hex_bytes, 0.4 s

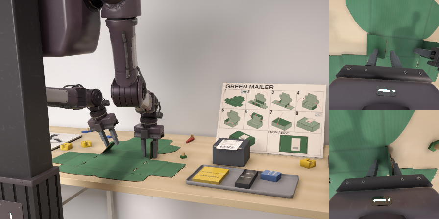R -76 477 1493, -1 100 1, 92 1 -38, 36. L -235 438 1550, 29 94 19, 90 -20 -39, 36. Base. Camera 492, -1 19 98, 100 3 0

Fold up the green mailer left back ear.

80F7E78058017F7800AC87F48038807DD74D7F8ABA803800803
